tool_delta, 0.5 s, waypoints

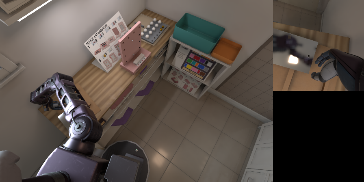R -555 927 334, 67 70 25, -68 71 -18, 26, tips 13 20 105, 20 59 105, 5 58 105, -9 34 55, -18 32 50. Base. Camera 1817, -3 90 43, 100 4 0

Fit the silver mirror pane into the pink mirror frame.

R515504492483540553501t500500500i500500500m500500500r500500500l500500500 B500500500
